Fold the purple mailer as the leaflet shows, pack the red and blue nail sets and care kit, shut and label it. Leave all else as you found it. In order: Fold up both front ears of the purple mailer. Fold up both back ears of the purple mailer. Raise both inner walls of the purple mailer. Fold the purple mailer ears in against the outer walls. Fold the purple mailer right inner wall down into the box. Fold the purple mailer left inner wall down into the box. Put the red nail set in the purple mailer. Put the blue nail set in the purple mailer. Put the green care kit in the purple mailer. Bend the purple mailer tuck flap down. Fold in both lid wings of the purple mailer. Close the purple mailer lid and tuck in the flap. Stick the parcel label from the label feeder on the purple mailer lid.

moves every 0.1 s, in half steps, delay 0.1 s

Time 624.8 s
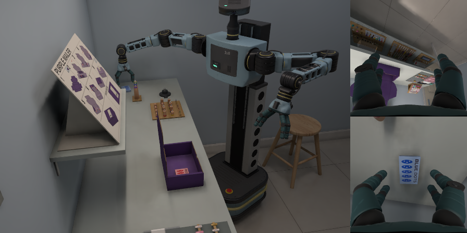C530 R406700735500600500406500466086t519449631i519551631m481551631r481449631e481629738 L597674522466590473562500422111t518566631i519434631m481434631r481566631e673623587

R499564502500506500500t500505500i500496500r500504500
R500552500t500505500i500496500m500496500r500504500
R500540500t500505500i500496500m500496500r500504500
R503532499t500505500i500496500r500504500
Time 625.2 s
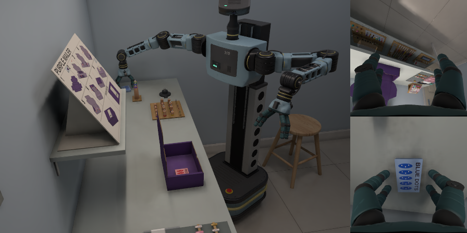C530 R406710735500600500405500469075t519456631i519547631m481546631r481453631e479631735 L596674522466590473562500422111t518566631i519434631m481434631r481566631e673623587

R502522501t500505500i500496500m500496500r500504500
R502510501t500505500i500496500m500496500r500505500
Rt500505500i500496500m500496500
Rt500505500i500495500m500496500r500505500
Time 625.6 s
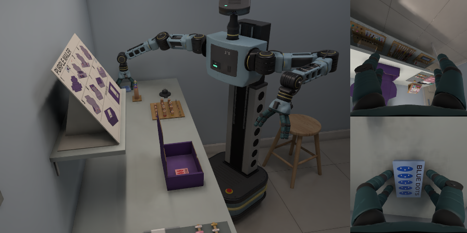C530 R406714735500600500405500469065t519461631i519543631m481543631r481457631e478632733 L597674522466590473562500422111t518566631i519434631m481434631r481566631e673623587

Rt500505500m500496500r500505500
Rt500505500i500495500m500495500r500505500
Rt500505500i500495500r500505500
Rt500505500i500495500m500495500r500505500
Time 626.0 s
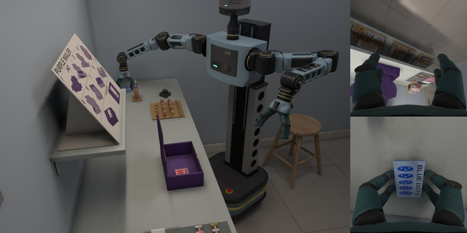C530 R406714735500600500405500469057t519466631i519539631m481540631r481461631e478633733 L597675522466590473562500422111t518566631i519434631m481434631r481566631e673623587

Rt500505500i500495500m500495500r500505500
Rt500501500i500499500m500495500r500505500
Rm500495500r500505500
Rt500499500m500495500r500505500
R500486500m500500499r500505500
R500456500t500501500r500501500
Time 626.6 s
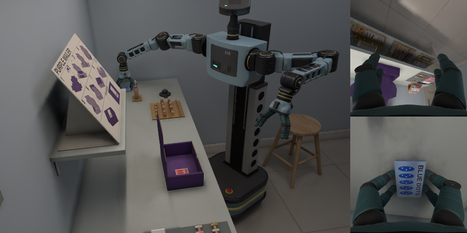C530 R406714735500600500405500469054t519467631i519538631m481537631r481466631e478633733 L597675522466590473562500422111t518566631i519434631m481434631r481566631e673623587

R501424498t500505499i500493499m500493499r500507499
R506402499t500510498i500486498m500485498r500513497
R519388489500502500500t500512498i500481497m500481498r500518496
R538374475500504500500
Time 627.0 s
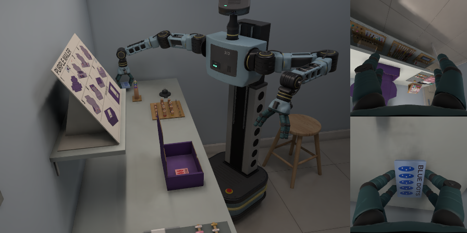C530 R406704735500600500405500469051t519469631i519537631m481536631r481468631e480630737 L596674522466590473562500422111t518566631i519434631m481434631r481566631e673623587

R558368454500506500500m500483497
R575370439500508500500e553504547 Le501500498
R585382421501508498500e545510534
R588402402501508498500
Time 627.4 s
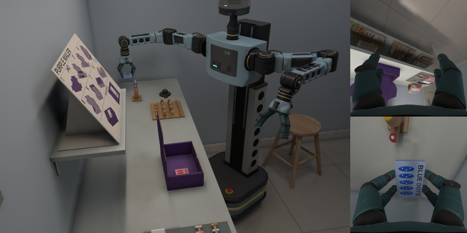C530 R414683729499600500404499471050t519470631i519536631m481535631r481469631e489628745 L597674522466590473562500422111t518566631i519434631m481434631r481566631e673623587

R589424386499506497500
R588448371499506497500
R588470364499506497500
R587486359499508497500
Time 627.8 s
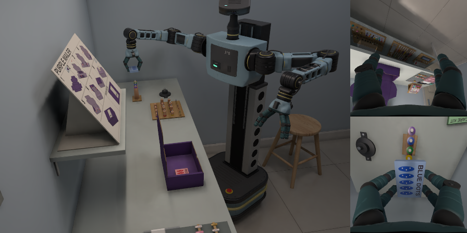C530 R426670713499600500403499475050t519470631i519536631m481535631r481469631e493630748 L597674522466590473562500422111t518566631i519434631m481434631r481566631e673623587

R585498355499508497500
R583504354497508498500
R582510353497506498500
R582514353497506498500
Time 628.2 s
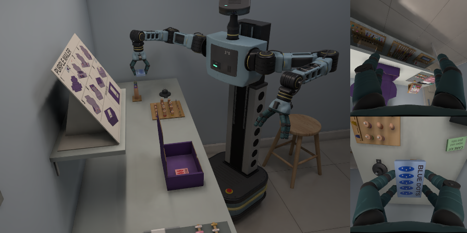C530 R442667686499600501402499480050t519470631i519536631m481535631r481469631e488628745 L597674522466590473562500422111t518566631i519434631m481434631r481566631e673623587

R580520352497506498500e437472428
R579526353498508499500e433468413
R576530354498508499500
R578532355498506499500
